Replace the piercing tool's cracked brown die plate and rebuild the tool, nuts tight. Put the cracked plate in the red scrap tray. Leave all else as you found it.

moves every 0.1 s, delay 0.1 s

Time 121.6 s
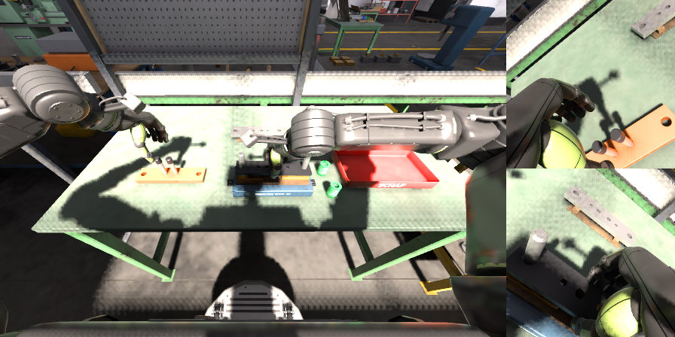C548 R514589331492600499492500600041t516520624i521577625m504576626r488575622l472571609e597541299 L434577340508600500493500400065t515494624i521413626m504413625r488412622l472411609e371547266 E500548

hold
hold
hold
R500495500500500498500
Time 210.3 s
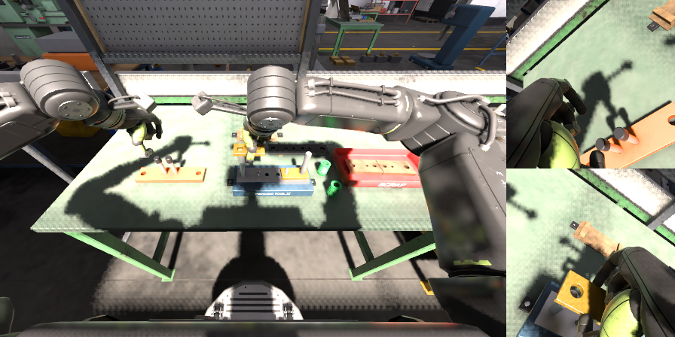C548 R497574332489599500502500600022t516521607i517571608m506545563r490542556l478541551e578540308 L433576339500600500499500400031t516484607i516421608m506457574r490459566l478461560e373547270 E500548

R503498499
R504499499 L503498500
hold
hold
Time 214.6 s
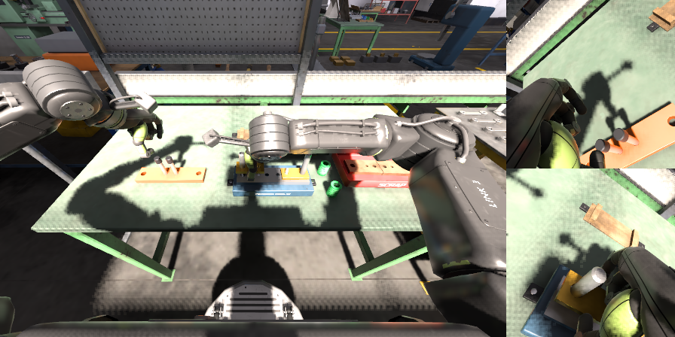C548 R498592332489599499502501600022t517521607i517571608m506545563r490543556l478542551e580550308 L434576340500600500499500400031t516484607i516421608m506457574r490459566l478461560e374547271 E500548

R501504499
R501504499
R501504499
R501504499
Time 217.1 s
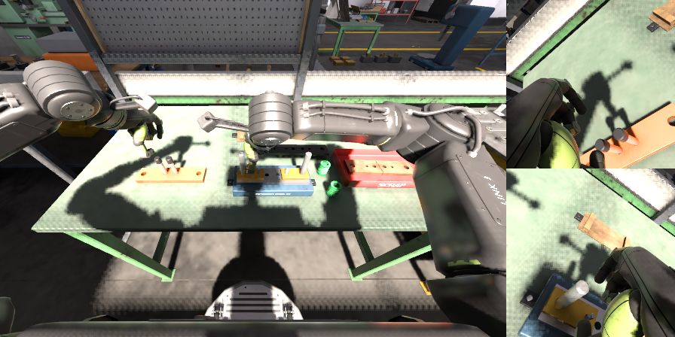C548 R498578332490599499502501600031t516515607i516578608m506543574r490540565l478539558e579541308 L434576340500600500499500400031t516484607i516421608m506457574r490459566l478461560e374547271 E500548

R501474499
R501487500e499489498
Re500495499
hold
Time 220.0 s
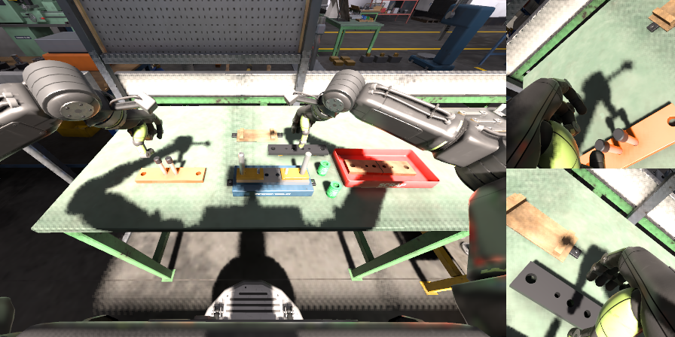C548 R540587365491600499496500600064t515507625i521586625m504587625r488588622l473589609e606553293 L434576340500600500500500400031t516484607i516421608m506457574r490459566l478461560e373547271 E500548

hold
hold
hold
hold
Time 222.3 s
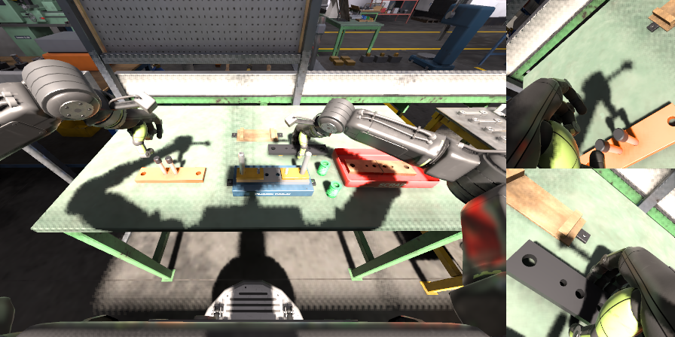C548 R540601365491600500496500600051t515513625i521580625m504580625r488579622l473582609e606559293 L434576340500600500499500400031t516484607i516421608m506457574r490459566l478461560e373547271 E500548

Rt500504500m499500500r500495500l500496500
Rt500504500m500501500r499500500l500496500
Rt500504500l500496500
Rt500507499i500496500m500497499r500498499l500499500
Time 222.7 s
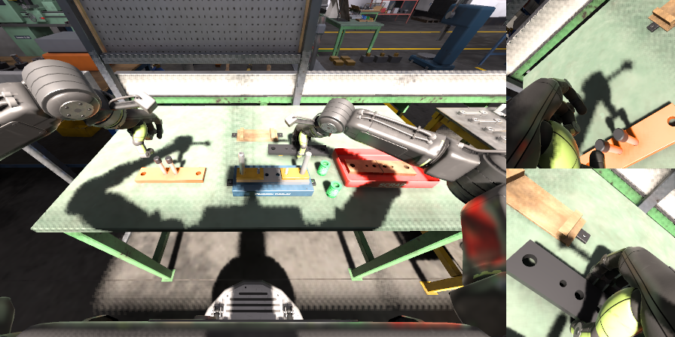C548 R540601365491600500496500600048t515517625i521581625m504579626r487576622l472576609e606559293 L434576340500600500499500400031t516484607i516421608m506457574r490459566l478461560e373547271 E500548

R501499499t501523494i500487498m500492498r500496499
Rt503538487i500479496m500488497r501494499
Rt504542483i499478495m500487496r501494499
Rt504543483i499476495m501485497r501493499l500499500
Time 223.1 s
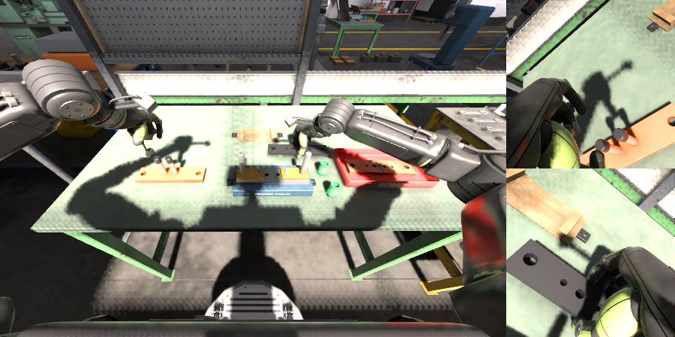C548 R540601365491600500495500600042t516521624i521578625m504577625r488576622l472576609e606559293 L434576340500600500500500400031t516484607i516421608m506457574r490459566l478461560e373547271 E500548

Rl500497500
Ri500475494m501484496
hold
hold
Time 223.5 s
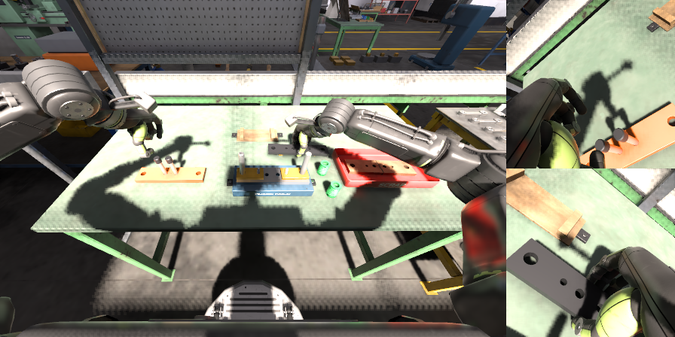C548 R540601365491600500496500600041t516521624i521578625m504577626r488575622l472573609e606559292 L434576340500600500499500400031t516484607i516421608m506457574r490459566l478461560e373547271 E500548

R500495499
R500489499
R500480499
R499469499501499500500
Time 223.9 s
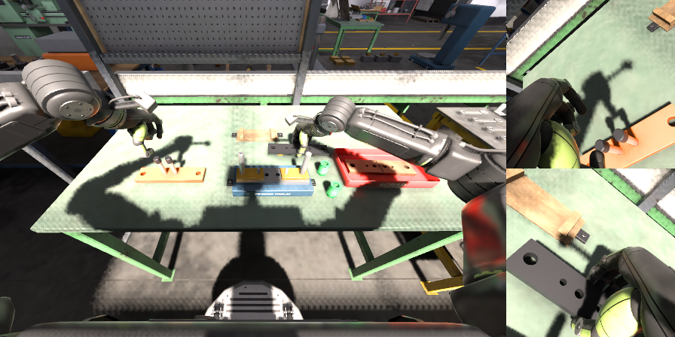C548 R540598365491600499496500600041t516521624i521578625m504577626r488575622l472573609e606558292 L434576339500600500499500400031t516484607i516421608m506457574r490459566l478461560e373547270 E500548

R496457494
R491452488500499500500e497477503 Le500500500
R485454480500499500500e495476504
R481459474500499500500e494480504
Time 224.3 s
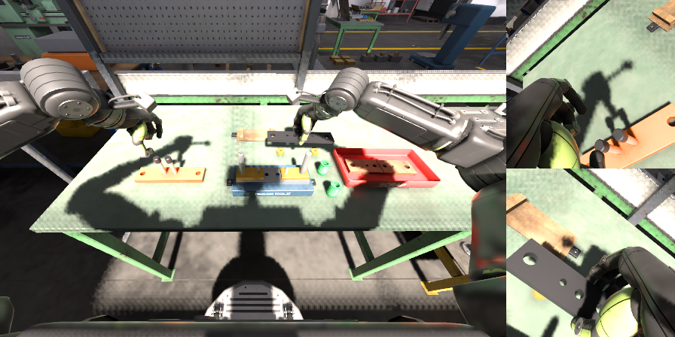C548 R537581360492600499494500600041t516521624i521578625m504577626r488575622l472573609e605549293 L434576339500600500499500400031t516484607i516421608m506457574r490459566l478461560e373547270 E500548

R478463471500498500500e492481505
R476469468
R474476465500499500500
R472485462
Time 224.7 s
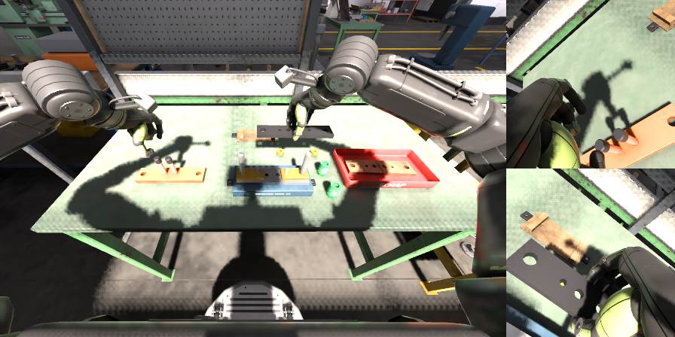C548 R526569347492600499492500600041t516521624i521578625m504577626r488575622l472573609e601543296 L434576340500600500499500400031t516484607i516421608m506457574r490459566l478461560e373547270 E500548

R471492461500499500500
R473496463500498500500
R482504474
R491509486t502543482m500485496e496501503
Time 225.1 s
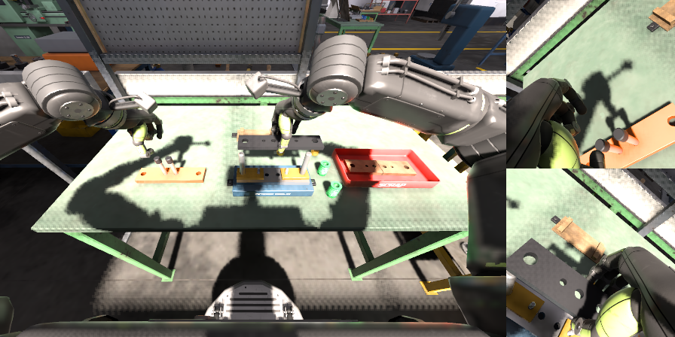C548 R515569332492600500490500599041t517521624i521578625m504576625r488575622l472573609e596540300 L434576340500600500499500400031t516484607i516421608m506457574r490459566l478461560e373547271 E500548

R498507494e499501501
hold
R501497499
hold
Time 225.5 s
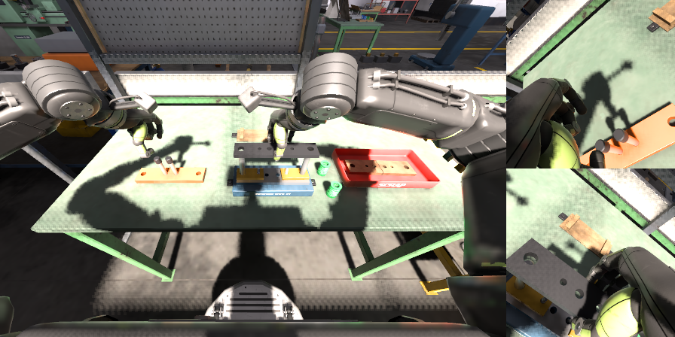C548 R514571331492600499490500600041t516521624i521578625m504577626r488575622l472573609e595541300 L434576340500600500499500400031t516484607i516421608m506457574r490459566l478461560e373547270 E500548

hold
R501499499
R501501499
R501502499
R501502499
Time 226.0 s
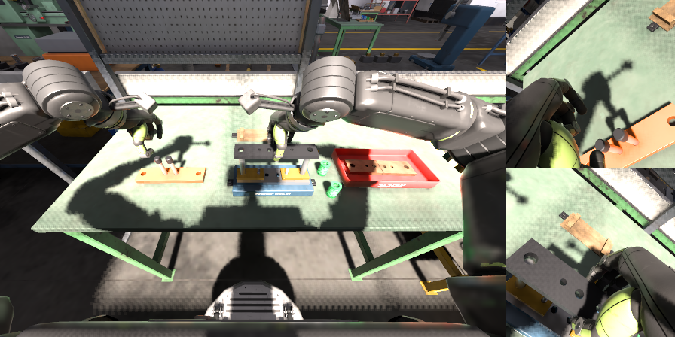C548 R514573331492600499490500600041t516521624i521578625m504577626r488575622l472573609e596542300 L434576340500600500499500400031t516484607i516421608m506457574r490459566l478461560e373547270 E500548

R501502499
R501502499
R501502499
R501501499t501543482i500476494
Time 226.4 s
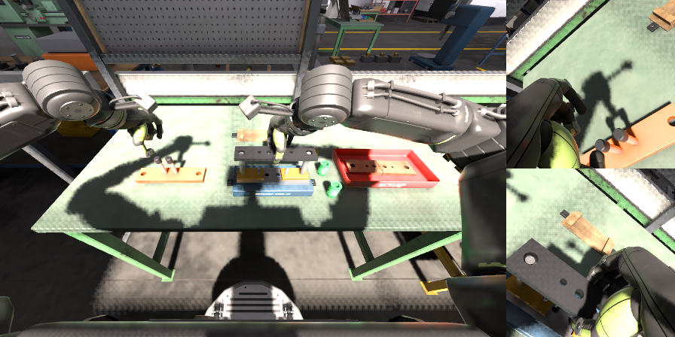C548 R514575331492600499490500600041t516521624i521578625m504577626r488575622l472573609e596543300 L434576340500600500499500400031t516484607i516421608m506457574r490459566l478461560e373547270 E500548

R501501499
R501501499
R501500499
hold
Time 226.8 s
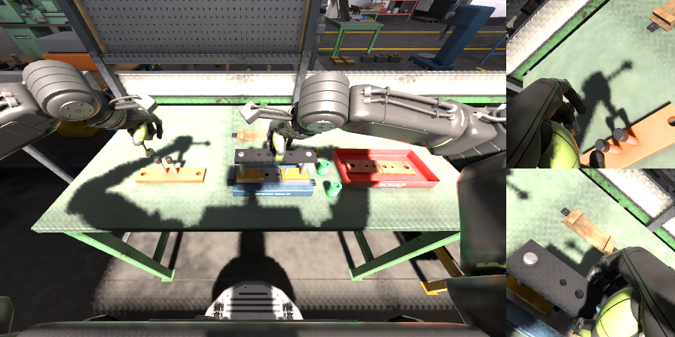C548 R514577331492600499490500600041t516521624i522578625m504577626r488575622l472573609e596544300 L434576340500600500499500400031t516484607i516421608m506457574r490459566l478461560e373547270 E500548

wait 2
R501496499500499500500
R501497499
R501499499501500500500
R501501498
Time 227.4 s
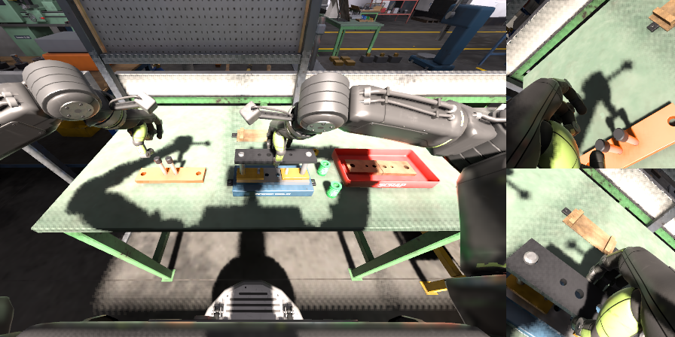C548 R514577331492600499490500599041t516521624i522578625m504577626r488575622l472573609e596544300 L434576340500600500499500400031t516484607i516421608m506457574r490459566l478461560e373547270 E500548

R501502498
R501503499500500500500
R501503499
R501502499
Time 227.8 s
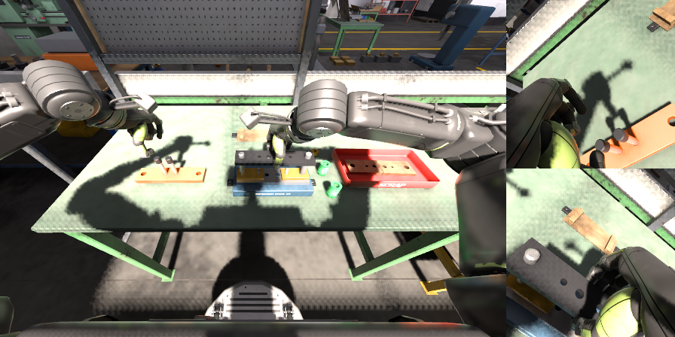C548 R514579331492600499490500600041t516521624i522578625m504577626r488575622l472573609e596546300 L434576340500600500499500400031t516484607i516421608m506457574r490459566l478461560e373547270 E500548

R500502499
R500502499
R501502499
R501502499
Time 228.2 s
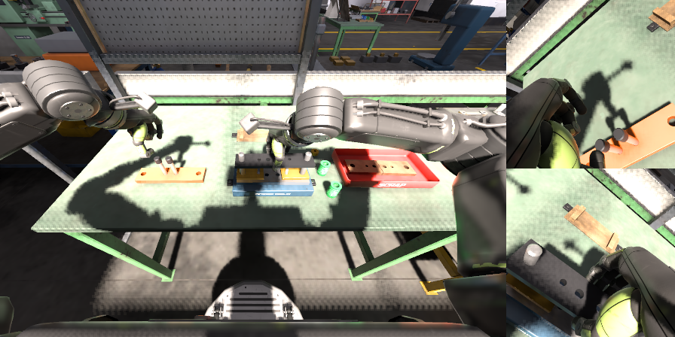C548 R514582331492600499490500600041t516521624i522578625m504577626r488575622l472573609e596547300 L434576340500600500499500400031t516484607i516421608m506457574r490459566l478461560e373547270 E500548

R501502498
R501502498
R501502499
R501502499
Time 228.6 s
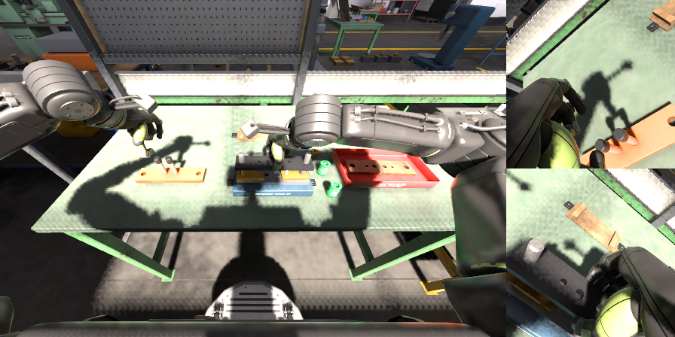C548 R514584331492600499490500600041t516521624i522578625m504577626r488575622l472573609e597548300 L434576340500600500499500400031t516484607i516421608m506457574r490459566l478461560e373547270 E500548

R501502499
R501503499
R501503499
R501502499
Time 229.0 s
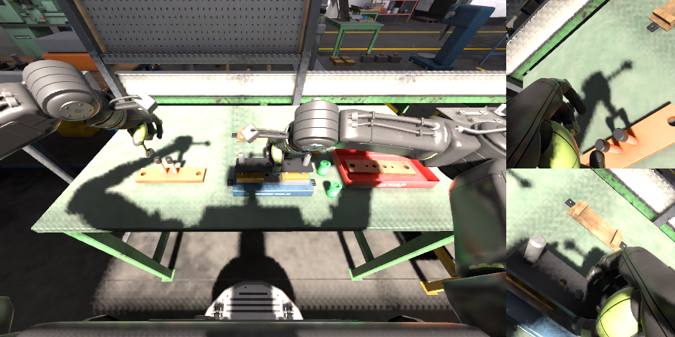C548 R514587331492600499490500600041t516521624i522578625m504577626r488575622l472573609e597550300 L434576340500600500499500400031t516484607i516421608m506457574r490459566l478461560e373547270 E500548

R501502498e499500500
R501502498e499500500
R501502499
R501503499
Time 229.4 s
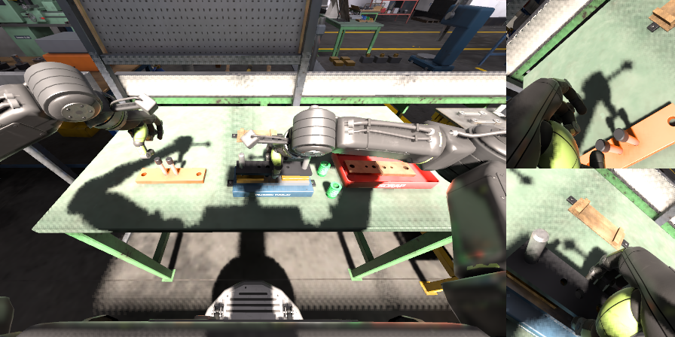C548 R514590331492600500490500600041t516521624i522578625m504577626r488575622l472573609e597552300 L434577340500600500499500400031t516484607i516421608m506457574r490459566l478461560e373547270 E500548

R501502499
R501502498m501484495r500493499
R501502498
R501502499
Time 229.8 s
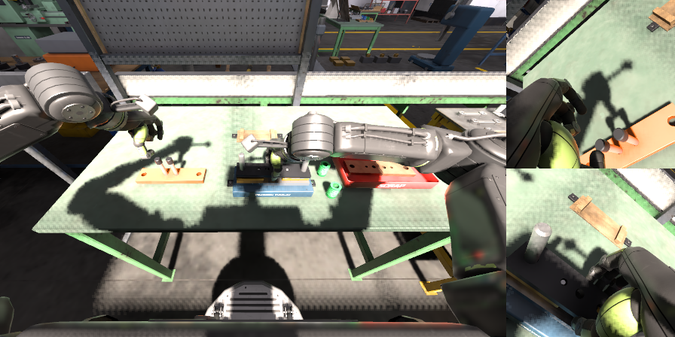C548 R514592331492600499490500600041t516521624i522578625m504577626r488575622l472573609e597553300 L434577340500600500499500400031t516484607i516421608m506457574r490459566l478461560e373547270 E500548

R501502499
R501503498
R500503498
R500503498
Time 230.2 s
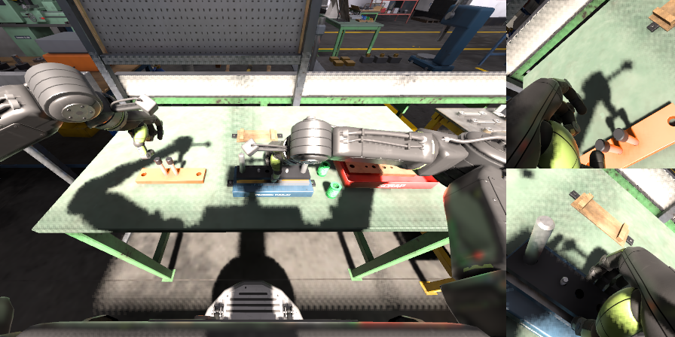C548 R514594331492600500490499600041t516521624i522578625m504577626r487575622l472573609e597554300 L434577340500600500499500400031t516484607i516421608m506457574r490459566l478461560e373547270 E500548

R501497499
hold
hold
hold
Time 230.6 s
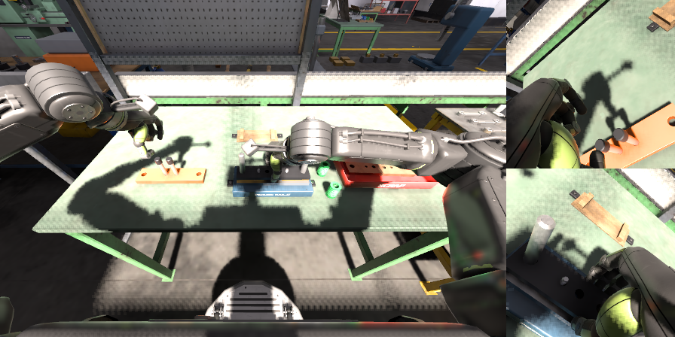C548 R514594331492600500490500600041t516521624i522578625m504577626r487575622l472573609e597554300 L434577340500600500499500400031t516484607i516421608m506457574r490459566l478461560e373547270 E500548

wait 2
R500499498t500531490i499483497m501489497r500495499
Rt500509498i500495499m500497499r500498500
Rt500499500i500501500m500501500r500501500l500501500
Rt500497500i500503500m500503500r500503500l500504500
Rt500494500i500505500m500505500r500505500l500507500
Rt500487500i500511500m500510500r500510499l500512500
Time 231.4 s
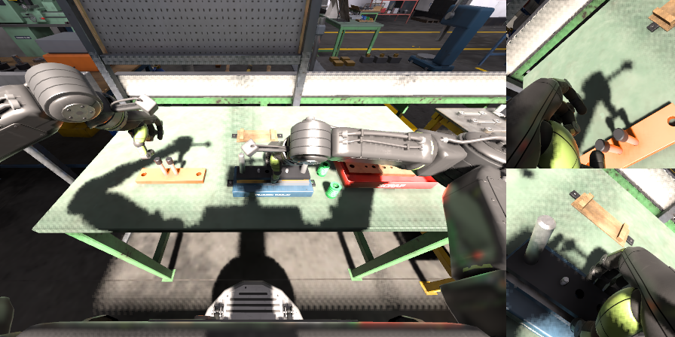C548 R514594331492600500490500600047t516518624i521581625m504580626r487578622l472576609e597554300 L434577340500600500499500400031t516484607i516421608m506457574r490459566l478461560e373547270 E500548

Rt499491500i500508500m500506500r500506500
Rt499496500i500501500m500501500
Ri500495500
Rt500501500
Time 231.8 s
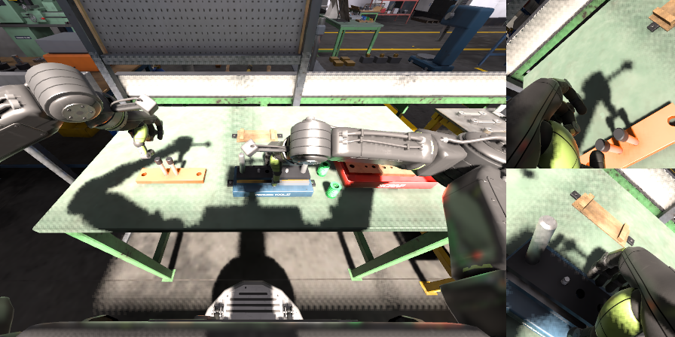C548 R514594331492600500490500600063t515508624i521588625m504586626r487585622l472586609e597554300 L434577340500600500500500400031t516484607i516421608m506457574r490459566l478461560e373547271 E500548

Rt500501500
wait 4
R502499499
hold
hold
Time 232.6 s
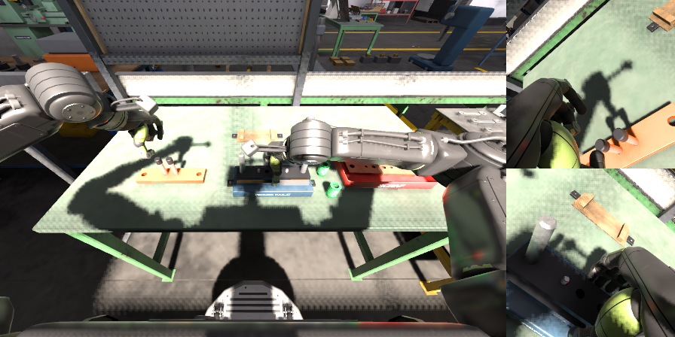C548 R514594331492600500490500600060t515509624i521584625m504585626r487585622l472586609e597554300 L434577340500600500499500400031t516484607i516421608m506457574r490459566l478461560e373547271 E500548

R501498499t500501500i500499500m500498500r500499500l500499500
R501488500t500510500i500490500m500495500r500495500l500490500
R501475500500501499500i500495500m500495500l500496500
R500460499t500504500i500495500m500494500r500495500l500497500
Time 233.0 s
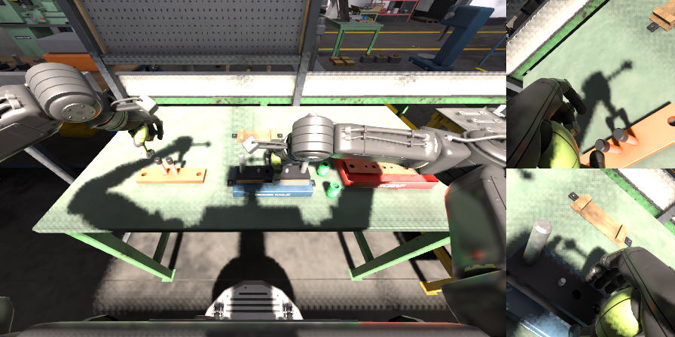C548 R514589331493600499491500600048t515516625i521578626m504580626r487581622l472580610e597551300 L434577340500600500499500400031t516484607i516421608m506457574r490459566l478461560e373547270 E500548

R501452501500500499500t500503500i500497500m500494500r500495500l500497500
R504456512500500498500t500504499i500496499m500498499r500495500
R508467524500501498500t501519496i499489498m500496498
R513485537500501498500t500506499i500496499m500497499e500492499
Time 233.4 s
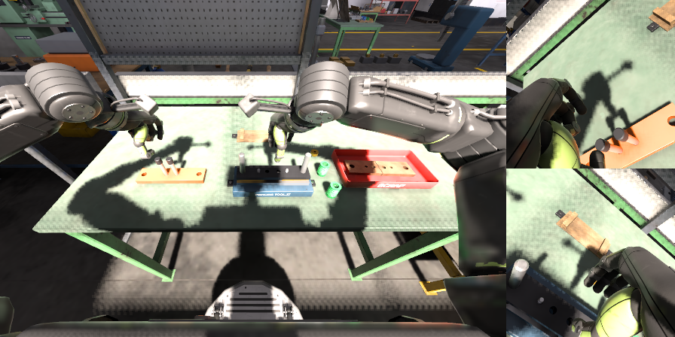C548 R516571337495600499491500600035t515524623i521572625m504575625r487575622l472577610e595542301 L434577340500600500499500400031t516484607i516421608m506457574r490459566l478461560e373547271 E500548

R516501545500500498500t500496501i500502501m500499501e500501500
R516517546501500498500e501511501
R514529542501501498500e498516503
R512536536
